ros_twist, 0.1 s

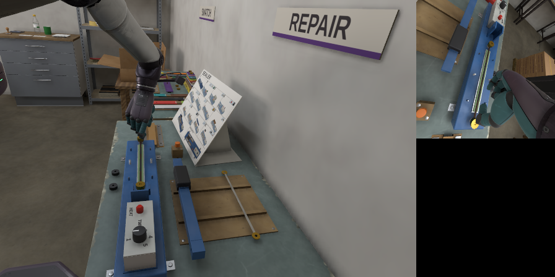R 504 148 137, 1 31 -95, -34 -89 -30, 21, tips 17 22 106, 17 72 107, 7 44 74, -10 41 66, -21 39 60. Base. Camera 497 -621 511, 25 86 -45, 97 -24 8

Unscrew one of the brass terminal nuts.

twist: {linear: {x: -0.023, y: -0.194, z: 0.000}, angular: {x: -0.26, y: 0.46, z: -1.68}}
gripper: {position: 0.021}
thumb: {thumb_x: 0.000, thumb_y: 0.000, thumb_z: 0.000}
index: {index_x: 0.000, index_y: 0.000, index_z: 0.000}
middle: {middle_x: 0.000, middle_y: 0.000, middle_z: 0.000}
ring: {ring_x: 0.000, ring_y: 0.000, ring_z: 0.000}
little: {little_x: 0.000, little_y: 0.000, little_z: 0.000}
cmd_vel: {linear: {x: 0.000, y: 0.000}, angular: {z: 0.00}}
